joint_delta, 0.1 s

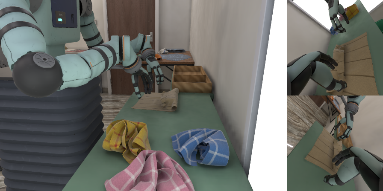R joints 35 39 -55 121 56 -70 27, 367 -29 73, 14 1 -99, 41 91 7, 40, tips 12 13 105, 18 65 106, 3 65 105. L joints 7 30 -14 121 70 -85 -1, 394 168 72, 14 -2 -99, -58 81 -10, 45, tips 12 -10 105, 18 -68 106, 3 -68 106. Torso joints 311. Base. Camera 482 -786 297, -14 95 -29, 99 14 -1

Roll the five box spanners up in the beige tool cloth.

R534491477475561512445501t500500500i500501500m500501500 L513534499479597482431499t500500500i500500500m500501500 B500500500
